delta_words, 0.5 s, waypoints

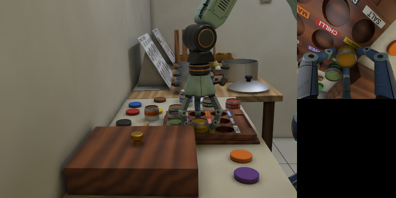R 136 317 832, 0 100 -1, -5 -1 -100, 60, tips 0 -38 147, 33 19 146, -33 19 146. Base. Camera 367, -2 27 96, 100 6 0

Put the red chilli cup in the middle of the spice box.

R right 28 up 46 away 38 open 8t500496500i503502500m497502500 B500500500
